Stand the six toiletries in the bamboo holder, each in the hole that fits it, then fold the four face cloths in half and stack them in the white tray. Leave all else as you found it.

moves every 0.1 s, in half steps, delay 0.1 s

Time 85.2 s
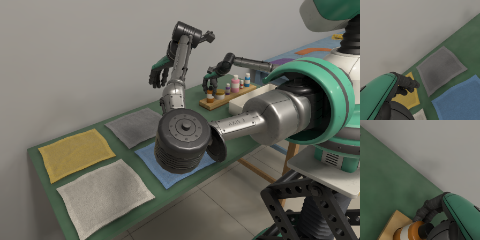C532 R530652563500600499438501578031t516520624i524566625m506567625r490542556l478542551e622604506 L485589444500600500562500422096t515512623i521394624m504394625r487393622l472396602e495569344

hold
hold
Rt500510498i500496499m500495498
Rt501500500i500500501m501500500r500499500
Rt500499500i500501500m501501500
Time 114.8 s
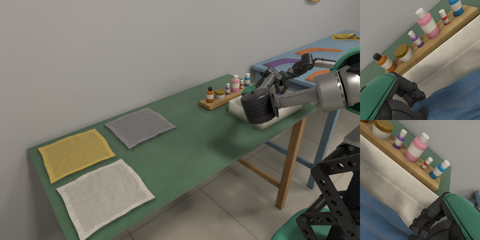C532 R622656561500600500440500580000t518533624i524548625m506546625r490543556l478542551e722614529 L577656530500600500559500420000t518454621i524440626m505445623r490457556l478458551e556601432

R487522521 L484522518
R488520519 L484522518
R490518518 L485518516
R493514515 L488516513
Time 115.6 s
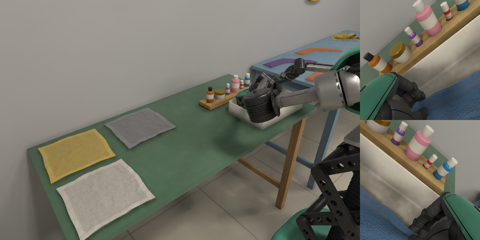C532 R617664568500600500440500580000t518533624i524548625m506546625r490543556l478542551e716617529 L572664537500600500560500420000t518454621i524440626m505445623r490457556l478458551e559603436

hold
hold
R498500508t501532486i494485493m498486491 L496500501t501477488i496518493m500509496
R494500513t499520493i497496498m500498496r500499502l501499502 L494500505t499490495i498510496m501501498r500501502l500501501
R494498513t497500499i500512501m501516501r500498507l501497504 L494500505t498511501i499496499m501490501r500502506l501501504
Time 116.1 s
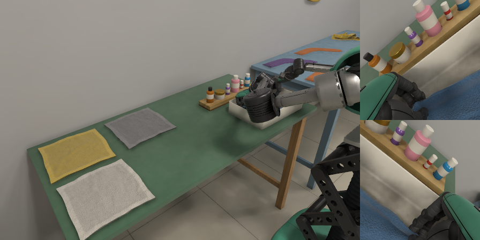C532 R616664569500600500440500580000t519533624i525548625m506546625r490543556l478542551e715617529 L572664537500600500560500420000t518454621i524440626m505445623r490457556l478458551e559603436

R495498511t496489500i500520501m500522500r500498506l500499505 L494498505t497523503i500489500m502483503r500503509l501502508
R495498509t496485501i500520500m499522501r500499507l500499504 L495498503t496526503i499488500m501483503l501502507
R496496507t498486501i499516499m499516500l500500503 L497498503t498519502i500490500r500501505
R496496507t499494500i499507499m500508500r500499503l500500503 L499496504t500507501i500497500m500497500l500500503
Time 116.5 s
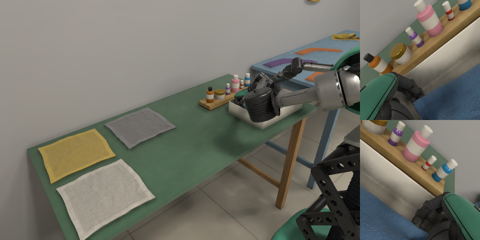C532 R615664571501600500440500580029t515524624i524568626m506567625r490541563l478540556e713617530 L570664538500600500560500420032t515476624i524429626m506428625r490460564l479461558e559603437

R494494506t500499500m500505500r500500502l501500503e496492507 L499494504t500501500l500500503
R495494503m500503500 L499494502m500501500l500500501
R499492502 L500492500t500499500
R500492500m500502501l500499500 L503492499l500500499
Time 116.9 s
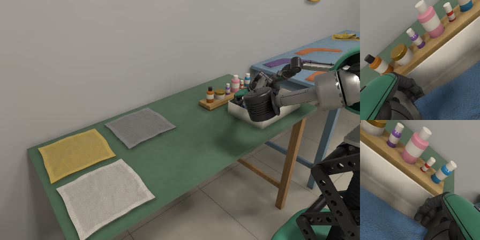C532 R614663572500600500440500580037t515521624i524573625m506574625r490540566l479540560e712616531 L570663538500600500560500420037t515479624i524428626m506427625r490460566l479461561e559603437

R500492500m500501501 L503492499
Rm500499500 L500496500
R500498500m500498500
Rm500498500
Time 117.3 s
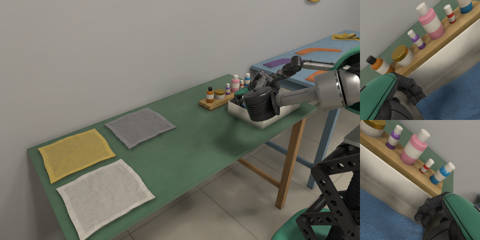C532 R614662572500600500440500580038t515521624i524573625m506574625r490540566l479539559e712615531 L570662538500600501560500420036t515479624i524428626m506427625r490460566l479461560e559602437

hold
R501498498m500499500 L501498498
R501492498 L501492498
R503484499 L501484498
R503474499 L500474500
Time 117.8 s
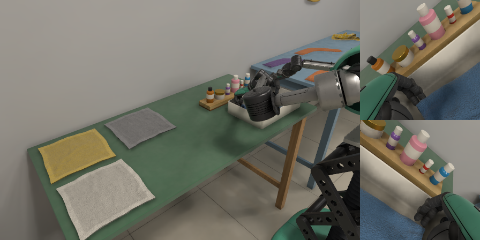C532 R614661572500600500440500580037t515521624i524573625m506573626r490540566l479539559e712615531 L570661538500600501560500420036t515479624i524428626m506427625r490460566l479461560e559602437

R503466497 L501466498
R504456495 L503458497e489480501
R504450495 L501450496e489476501
R504448493 L504446495e490478499
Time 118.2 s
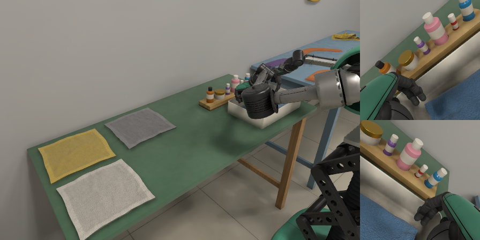C532 R615653571500600500440500580037t515521624i524573625m506573626r490540566l479539559e713614532 L571653538500600501560501420036t515479624i524428626m506427625r490460566l479461560e557600436

R505448491 L507446492
R507448492 L507450490
R507446492 L507448490
R507448490 L507448490
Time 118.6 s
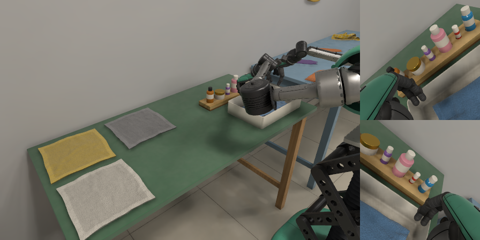C532 R616642570500600500440500580037t515521624i524573625m506572626r490540566l479539559e714611534 L572642536500600501560501420036t515479624i524428626m506427625r490460566l479461560e555595436

R507448490 L509450490
R507446490 L509448490
R507450490 L507448490
R507456492 L505456489e494476500
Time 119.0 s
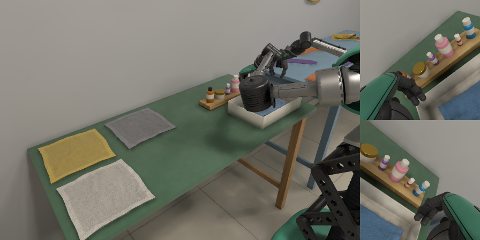C532 R618631567500600500440500580037t515521624i524573625m506572626r490540566l479539559e714608536 L574631534500600501560501420036t515479624i524428626m506427625r490460566l479461560e554592435

R504462493 L504462493
R504472495 L504472495
R503480497 L505480497
L503490499
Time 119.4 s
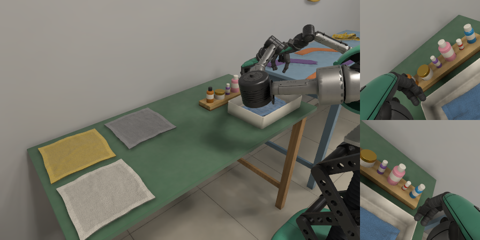C532 R619624566500600500440500580037t515521624i524573625m506572626r490540566l479539559e714605537 L575624532500600501560500420036t515479624i524428626m506427625r490460566l479461560e553588435

hold
L501500498
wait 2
B501504500
B503512500
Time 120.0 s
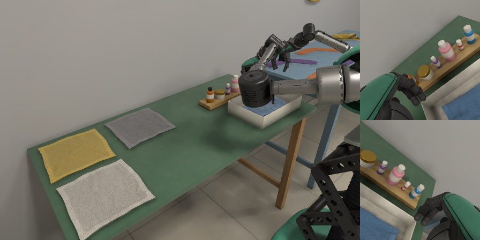C532 R619623566501600500440500580037t515521624i524573625m506572626r490540566l479539559e714605537 L575623532500600501560500420036t515479624i524428626m506427625r490460566l479461560e553588435

R497498497 B504522500
B506531500
B508539500
B510547500
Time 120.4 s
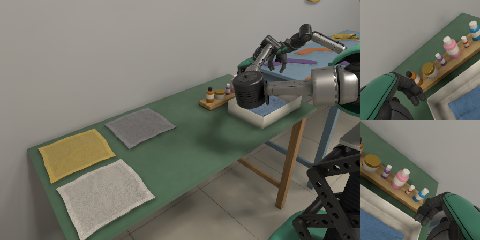C532 R612623563500600500440500580037t515521624i524573625m506572626r490540566l479539559e706605533 L568623529500600500560500420036t515479624i524428626m506427625r490460566l479461560e545588432

B511553500
R498500499 B512558500
B513562500
B513566500
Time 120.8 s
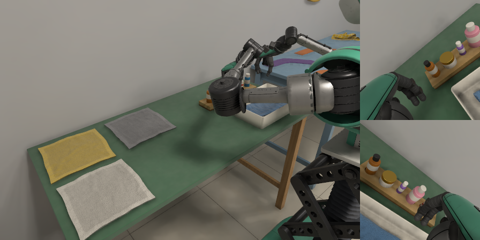C532 R595623554500600500440500580037t515521624i524573625m506572626r490540566l479539559e686605523 L551623520500600500560500420036t515479624i524428626m506427625r490460566l479461560e525588422

B514569500
B514570500
B514569500
B514568500
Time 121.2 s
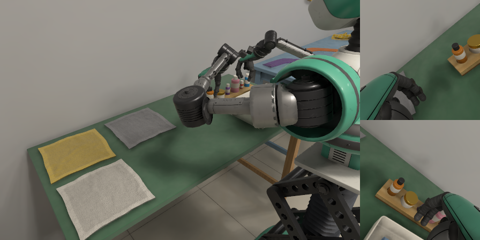C532 R565623539500600500440500580037t515521624i524573625m506572626r490540566l479539559e660605510 L521623505500600501560500420036t515479624i524428626m506427625r490460566l479461560e499588408

B514565500
B513562500
B511557500
B510551500
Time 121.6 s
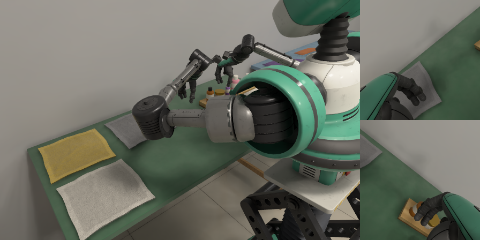C532 R540623526501600500440500580037t515521624i524573625m506572626r490540566l479539559e634605497 L495623492500600501560500420036t515479624i524428626m506427625r490460566l479461560e473588395

B509544500
B508536500
B506528500
B504519500
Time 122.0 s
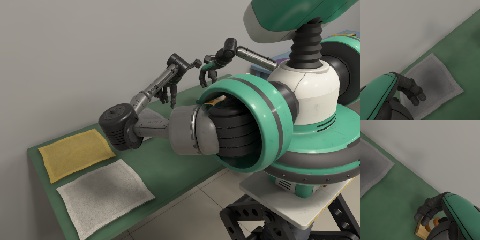C532 R522623516501600500440500580037t515521624i524573625m506572626r490540566l479539559e617605488 L478623483500600501560500420036t515479624i524428626m506427625r490460566l479461560e456588386

B502511500
hold
hold
hold
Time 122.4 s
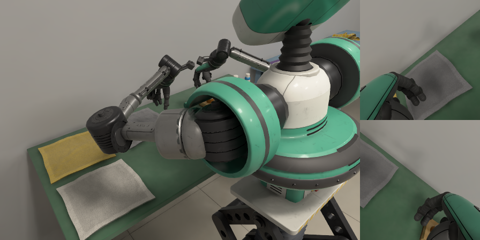C532 R517623514501600500440500580037t515521624i524573625m506572626r490540566l479539559e611605485 L473623480500600501560500420036t515479624i524428626m506427625r490460566l479461560e451588384

hold
hold
hold
hold
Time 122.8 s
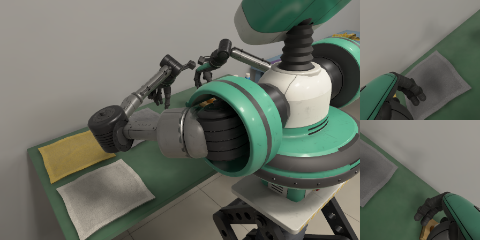C532 R517623514500600500440500580037t515521624i524573625m506572626r490540566l479539559e612605486 L473623481500600500560500420036t515479624i524428626m506427625r490460566l479461560e451588384

hold
hold
R500510500e495518496 L500510500e506530502
R500526500e491542495 L500526500e509566505
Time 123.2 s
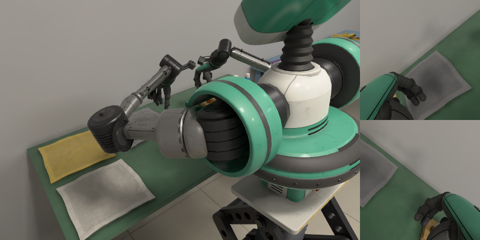C532 R517623514500600500440500580037t515521624i524573625m506572626r490540566l479539559e612605485 L473623481500600501560500420036t515479624i524428626m506427625r490460566l479461560e451588384

R500544500e489562496 L500544500e510590507
R497556501498500499500e489570496 L497554501e510598507
R497556501e489568496 L497554501500500500500e510592507
R500548500e492562500 L500548500e510582509
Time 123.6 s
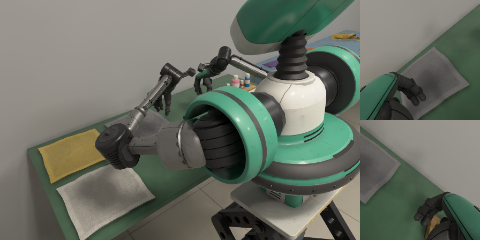C532 R517632514501600499440501580037t515521624i524573625m506572626r490540566l479539559e610617484 L473632481500600500560500420036t515479624i524428626m506427625r490460566l479461560e453605385

R501538498e491558501 L500540500500500500500e507574511
R501538498e491556503 L500538500e507572513
R500540500e491558503 L500538500e507572513
R500540500e489562503 L500540500e510578514
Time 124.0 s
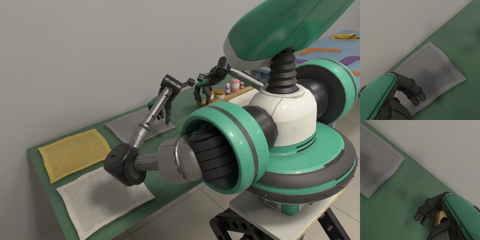C532 R517642514500600499440501580037t515521624i524573625m506572626r490540566l479539559e608630484 L473642481501600500560500420036t515479624i524428626m506427625r490460566l479461560e454621387

R500532500e484560503 L500532500e512578516
R501516498502500501500e482552505 L501516498e513566519
R503500499e487528502 L503500499501500503500e515540513
L503494499
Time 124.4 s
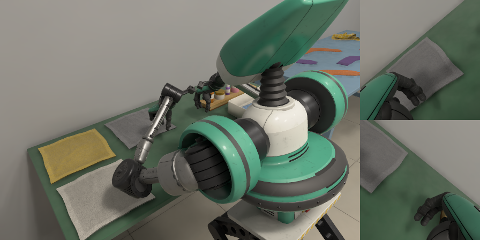C532 R517649514500600499440501580037t515521624i524573625m506572626r490540566l479539559e605642485 L473649481501600500560499420036t515479624i524428626m506427625r490460566l479461560e457637390

hold
hold
hold
R489502503t500495500i500505500m500505500 L489504503t500504500i500496500m500496500
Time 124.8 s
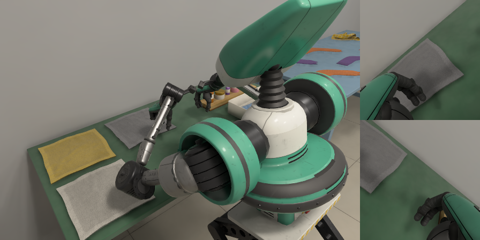C532 R518648514500600500440500580037t515521624i524573625m506572626r490540566l479539559e605643485 L473647480500600501560501420036t515479624i524428626m506427625r490460566l479461560e458639391

R477502506t500490500i500510500m500511500 L477502506t500510500i500490500m500490500
R464502510t500489500i500511500m500511500 L464502510t500511500i500489500m500489500
R452502512500498500500i500507500 L452502512500498500500
R439502515 L440502517
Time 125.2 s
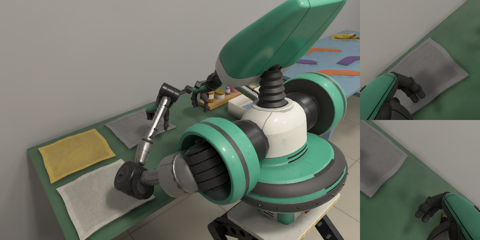C532 R513648515500600500440500580054t515513624i524581625m506582626r490540566l479539559e601643486 L469648482500600500560500420052t515487625i524419626m506419625r490460566l479461560e457638390

R430504518 L430504518
R425504519500498500500 L425504521500498500500
R423504518 L425504521
R423504518 L426502521
